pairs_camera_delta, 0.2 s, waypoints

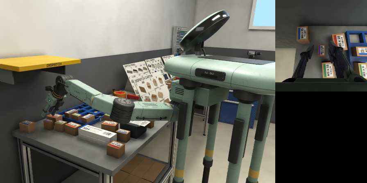R -501 119 1223, -54 69 48, 48 -21 85, 45. Base. Camera 553, 4 -96 -26

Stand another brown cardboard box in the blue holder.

position x=-1 y=+9 z=+3 | base forward=+0 left=+0 turn_left=+0.0
